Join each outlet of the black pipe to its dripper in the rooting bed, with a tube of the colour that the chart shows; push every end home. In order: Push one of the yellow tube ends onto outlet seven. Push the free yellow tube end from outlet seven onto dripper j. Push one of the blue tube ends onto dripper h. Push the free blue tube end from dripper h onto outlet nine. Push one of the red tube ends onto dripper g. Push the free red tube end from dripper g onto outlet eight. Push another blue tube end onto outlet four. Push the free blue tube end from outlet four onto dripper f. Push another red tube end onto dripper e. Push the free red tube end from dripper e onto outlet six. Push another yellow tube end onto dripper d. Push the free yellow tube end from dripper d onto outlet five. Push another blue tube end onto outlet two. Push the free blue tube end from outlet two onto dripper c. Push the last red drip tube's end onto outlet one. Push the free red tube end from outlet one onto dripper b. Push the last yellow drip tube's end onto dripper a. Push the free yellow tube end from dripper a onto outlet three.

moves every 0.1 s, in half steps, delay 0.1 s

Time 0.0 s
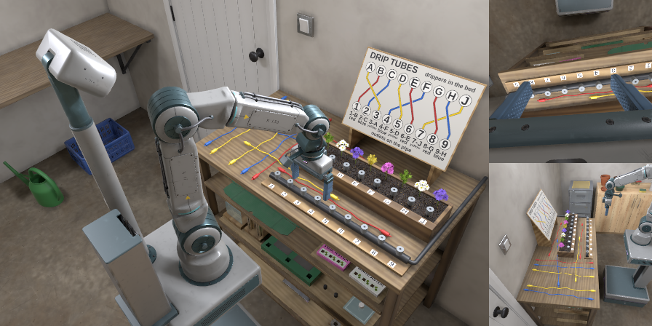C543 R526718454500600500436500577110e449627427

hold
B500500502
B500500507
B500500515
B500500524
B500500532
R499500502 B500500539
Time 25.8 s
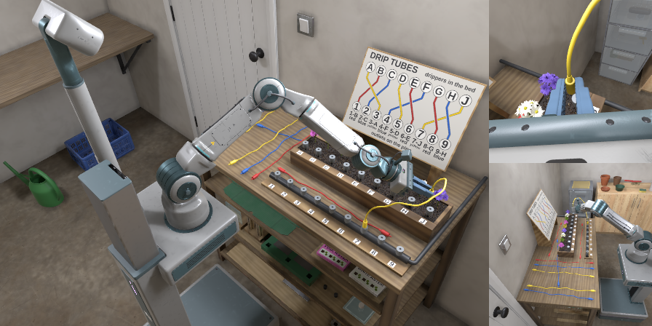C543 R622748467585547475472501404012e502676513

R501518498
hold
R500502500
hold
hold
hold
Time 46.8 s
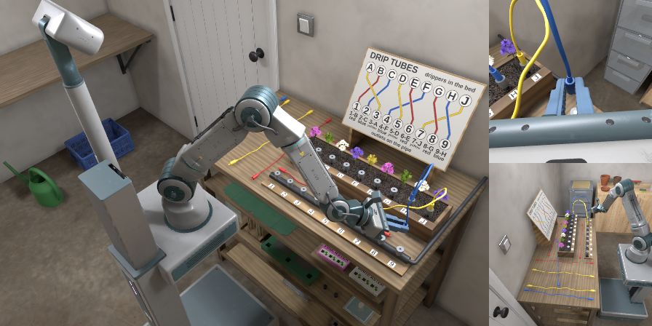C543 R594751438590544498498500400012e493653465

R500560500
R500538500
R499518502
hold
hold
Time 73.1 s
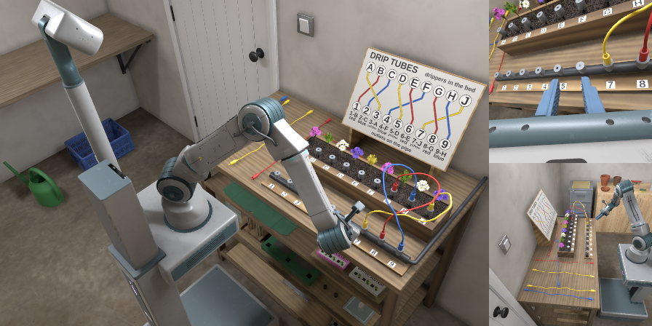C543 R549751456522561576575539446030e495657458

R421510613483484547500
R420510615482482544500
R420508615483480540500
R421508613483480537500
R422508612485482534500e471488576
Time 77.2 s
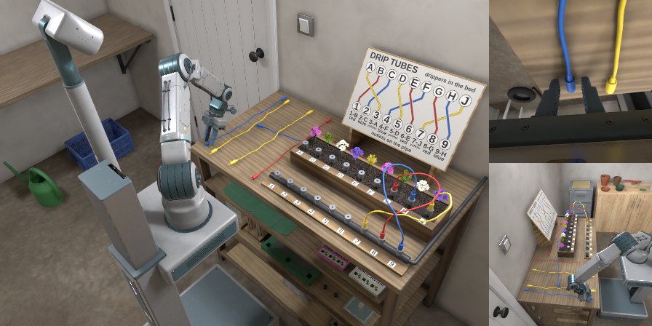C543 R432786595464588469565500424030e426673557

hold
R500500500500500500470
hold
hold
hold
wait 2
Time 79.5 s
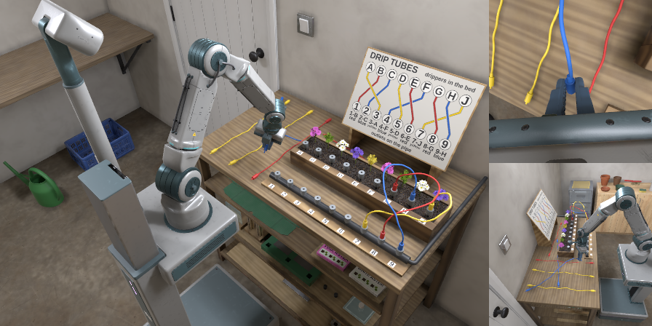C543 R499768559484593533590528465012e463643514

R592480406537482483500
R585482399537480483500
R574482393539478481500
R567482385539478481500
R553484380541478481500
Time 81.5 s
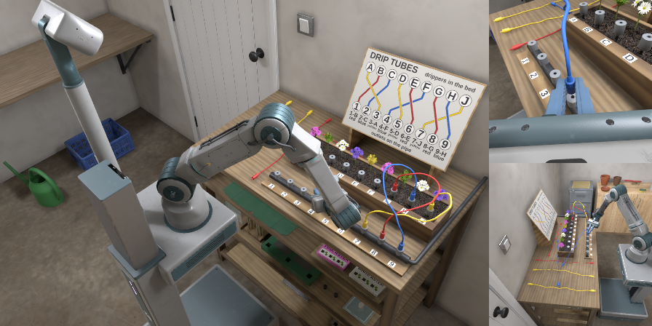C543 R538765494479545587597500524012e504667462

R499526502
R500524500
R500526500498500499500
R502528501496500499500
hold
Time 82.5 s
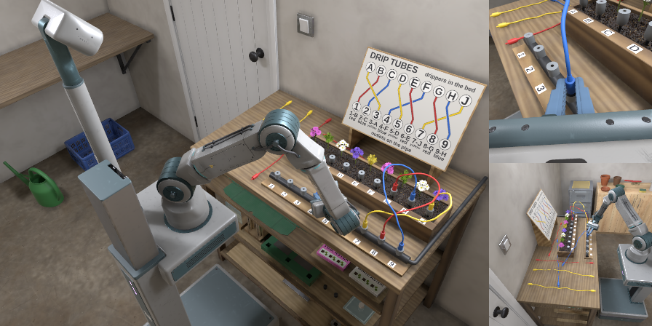C543 R538770495479545587597500524012e506671461

hold
R500496500500500500518
hold
hold
hold
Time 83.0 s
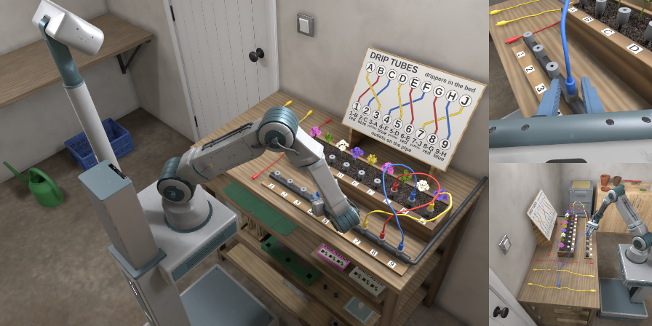C543 R538770495479546586597500524030e506669462

R503496492
R505488479
R512468474498508503500
R519440477490522510500
R522420501483540517500
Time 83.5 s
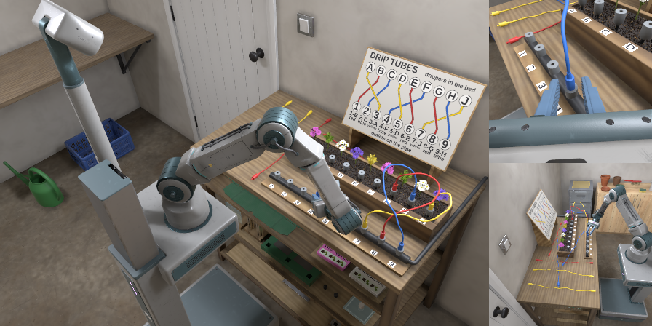C543 R540767492480546586598501522030e504668461

R516418532478552523500
R506430562477558528500
R496444579480560530500
R486460589483560530500
R479476596486562529500
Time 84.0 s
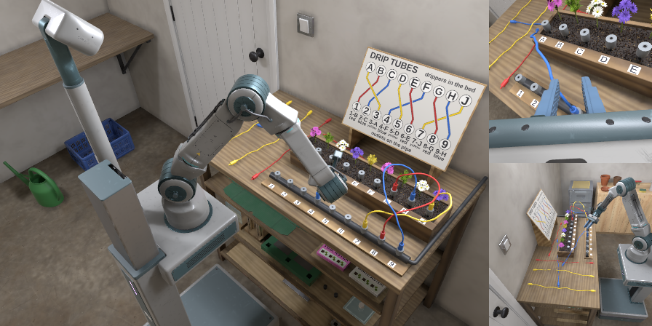C543 R543749501506560580595521477030e486647472

R474490600489562529500
R469500599490564527500
R468504598491564526500
R466504597492566524500
R466506597492566521500
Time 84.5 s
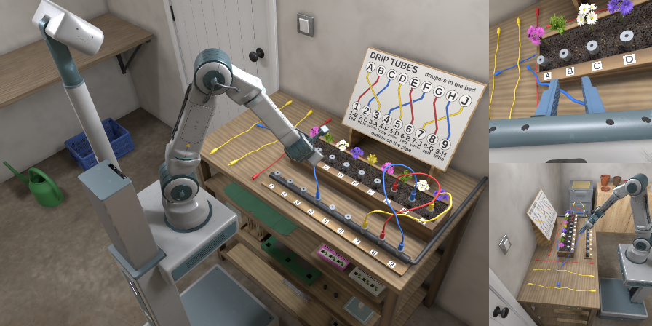C543 R536746526530572563561537430030e465635485

R467506592490566520500
R469506586491564518500
R475504578493560517500
R477504572493556517500
R478504573491558518500
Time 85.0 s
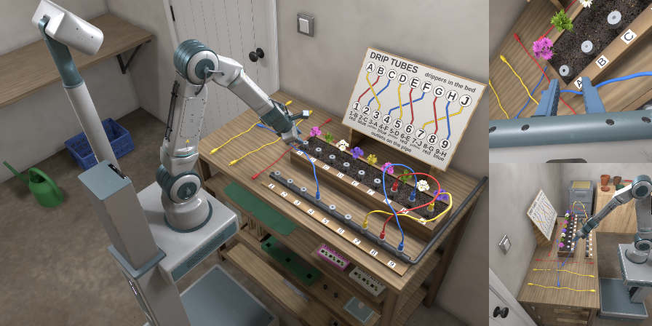C543 R527748548544582536506538408030e455633494

R475506578492562521500
R472510581491564523500e538532560
R475514578492564524500
R481522570494566525500
R483532567498566526500
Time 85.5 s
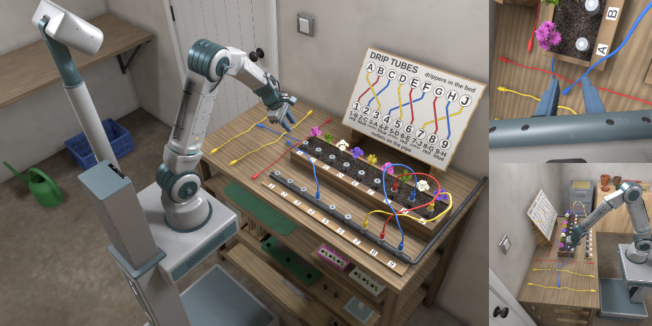C543 R521750568539592506451527417030e463639506

R488542560500564527500
R495548551503562527500
R502558541505562526500
R507564535508560523500
R509564529507550520500
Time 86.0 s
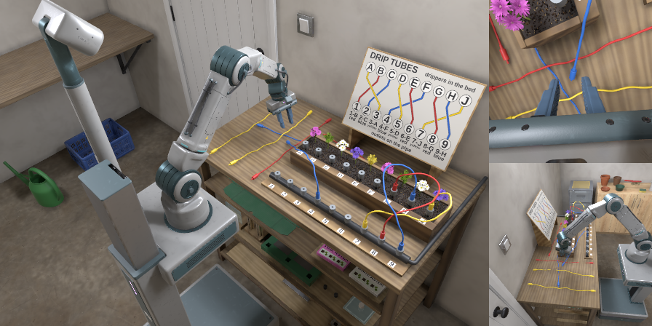C543 R518760583515598491410510458030e476655522

R507558525507538515500
R503544520506522509500
R502530514503510502500
R502514507
hold
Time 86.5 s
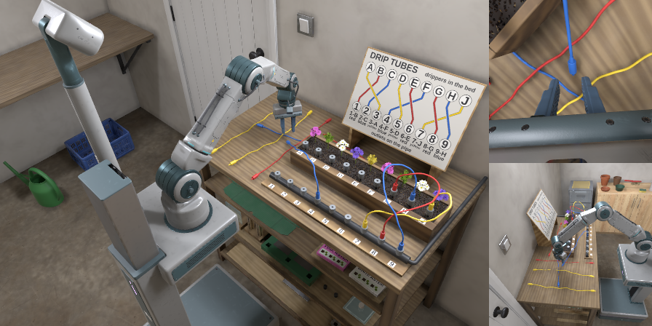C543 R519773589501600493401500487030e483666528

hold
hold
R498514496502498501500
R494528491504498501500
R495540484504498501500
R496540482504498501500
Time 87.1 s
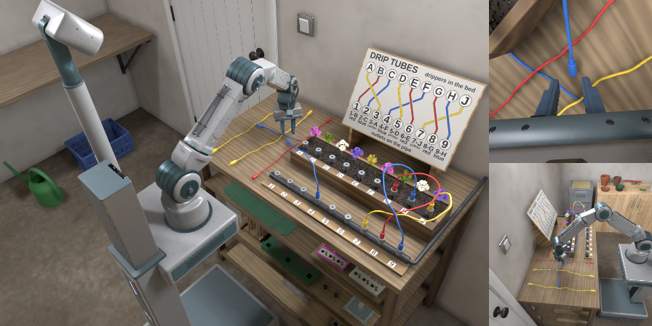C543 R519778588501600495401500486030e485667528

R497534483
R500524487
R500512493
hold
hold
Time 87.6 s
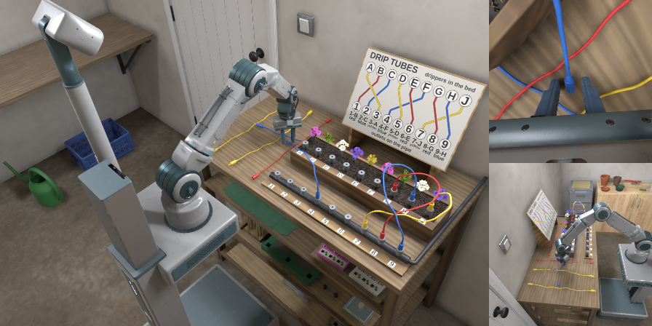C543 R518784585500600496401500485030e486669528

R500500500500500500470
hold
hold
hold
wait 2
R504484495
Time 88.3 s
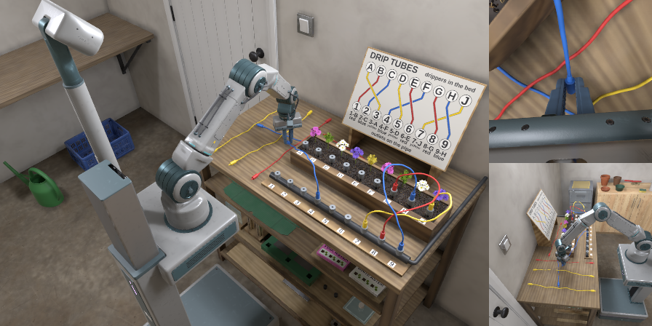C543 R518784585501600496401500485013e486669528

R508466489498498499500
R515434476494492498500
R520412463485484497500
R531394448476474495500
R538394436470468493500
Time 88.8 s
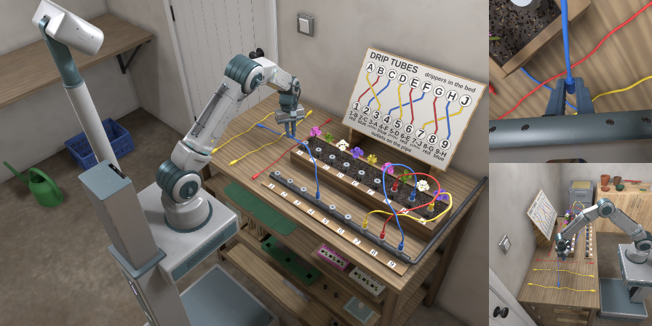C543 R522770579503599490403501477013e484663524

R547404423467466491500
R554418410467464488500
R562440399467464483500
R566458390469464482500
R570476385471464481500
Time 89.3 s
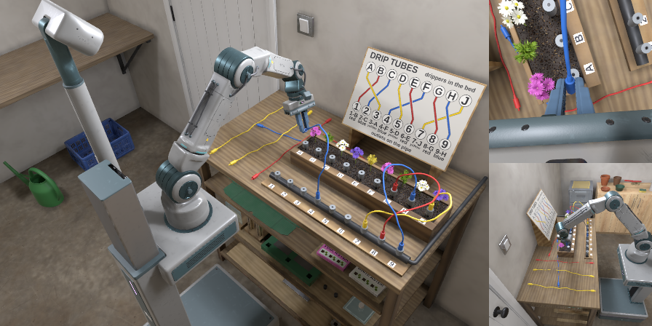C543 R535749557520592467414501449013e478653516

R568486384473464480500
R568490384474464478500e489476464
R570490385475464477500
R573492387476464475500
R580494392480464473500
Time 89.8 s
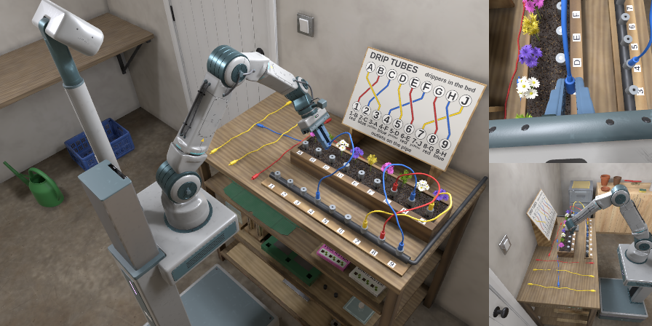C543 R553746528548577458435500424013e474646508

R590496405481464471500
R602500419483464470500
R611504433484464471500e539524494
R610506445489466472500e551530488
R592516456492472477500
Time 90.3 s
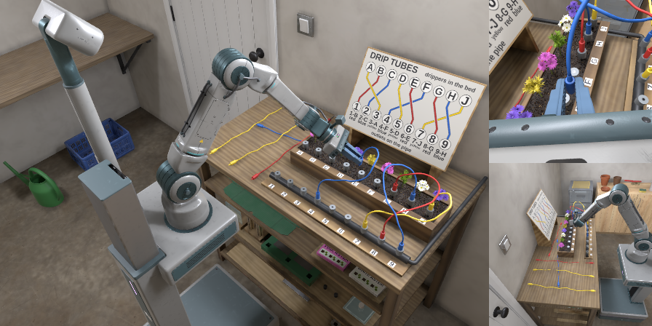C543 R578745507576555467461499408013e477647504

R568526468495480484500
R540530482497490490500
R519526494501496496500
R504516501
hold
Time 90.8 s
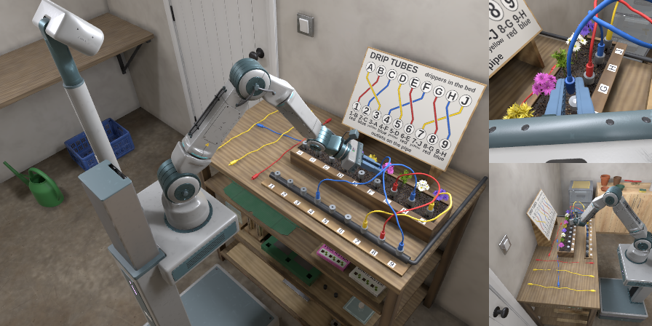C543 R591751501585546475472500404013e488654502

hold
hold
hold
R495510496500500497500
R493520492499500494500
R495528494
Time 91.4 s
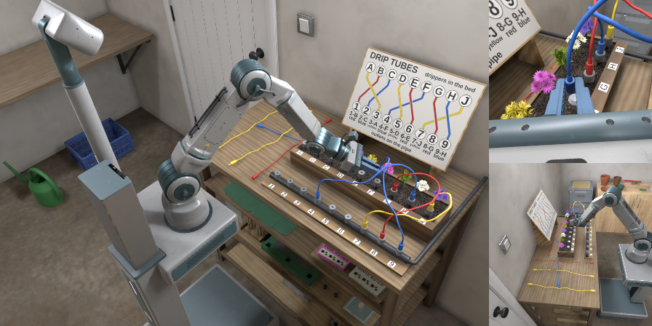C543 R590753500586545475472500404013e489655502

R498528499
R500528500
R500524500499500502500
R500528500501500506500
R500530500
